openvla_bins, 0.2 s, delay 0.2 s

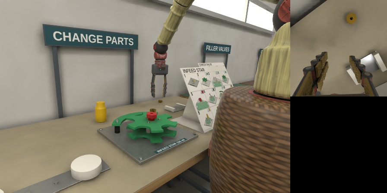R 85 -18 1080, -2 98 21, 98 -1 17, 54. Base. Camera 1140, 2 -97 -23

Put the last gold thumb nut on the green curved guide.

133 130 160 129 92 119 105 128 128 128
